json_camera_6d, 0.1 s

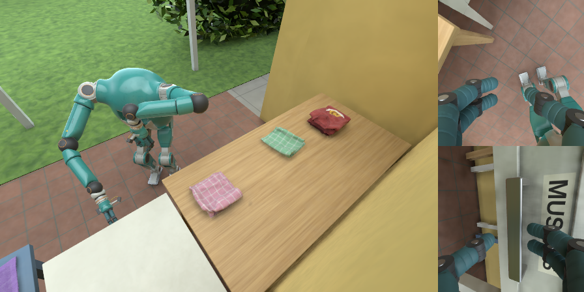R -526 416 1065, 56 82 -11, 30 -33 -90, 40, tips 0 -29 146, 12 28 146, -12 28 146. L -390 1 1080, -2 65 76, -92 -30 23, 32, tips 0 25 145, 12 -24 146, -12 -24 146. Base. Camera 1763, 2 -65 -76
{"right": {"position": [-0.526, 0.416, 1.065], "rotation": [0.770, -0.472, 0.429, 0.298, -0.328, -0.896], "gripper": 0.040, "thumb": [0.000, -0.029, 0.146], "index": [0.012, 0.028, 0.146], "middle": [-0.012, 0.028, 0.146]}, "left": {"position": [-0.390, 0.001, 1.080], "rotation": [-0.380, 0.697, -0.608, -0.925, -0.301, 0.234], "gripper": 0.032, "thumb": [0.000, 0.025, 0.145], "index": [0.012, -0.024, 0.146], "middle": [-0.012, -0.024, 0.146]}, "base": [0.000, 0.000, 0.000]}

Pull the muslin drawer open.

{"right": {"position": [-0.521, 0.422, 1.064], "rotation": [0.771, -0.471, 0.429, 0.299, -0.327, -0.896], "gripper": 0.040, "thumb": [0.000, -0.029, 0.146], "index": [0.012, 0.028, 0.146], "middle": [-0.012, 0.028, 0.146]}, "left": {"position": [-0.390, 0.001, 1.080], "rotation": [-0.380, 0.697, -0.608, -0.925, -0.301, 0.234], "gripper": 0.032, "thumb": [0.000, 0.025, 0.145], "index": [0.012, -0.024, 0.146], "middle": [-0.012, -0.024, 0.146]}, "base": [0.000, 0.000, 0.000]}
